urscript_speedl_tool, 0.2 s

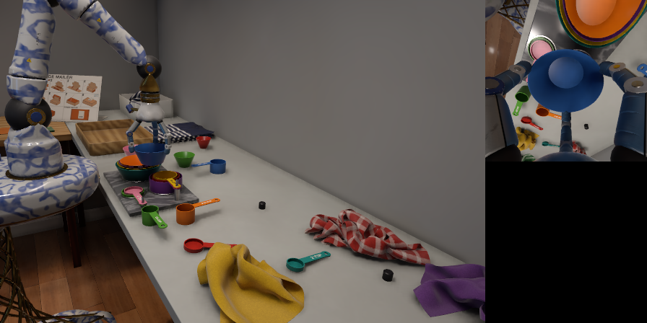R -285 336 1088, -1 100 -1, 85 1 52, 108, tips 0 -63 146, 52 30 147, -54 31 147. Base. Camera 503, 1 33 95, 100 -4 0

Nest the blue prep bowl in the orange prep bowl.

speedl(in_tool([0.000, 0.000, 0.000, 0.00, 0.00, 0.00]), a=5)
rq_move(88)
set_thumb([0.000, 0.000, 0.000])
set_index([0.000, 0.000, 0.000])
set_middle([0.000, 0.000, 0.000])
set_base([0.000, 0.202, 0.00])
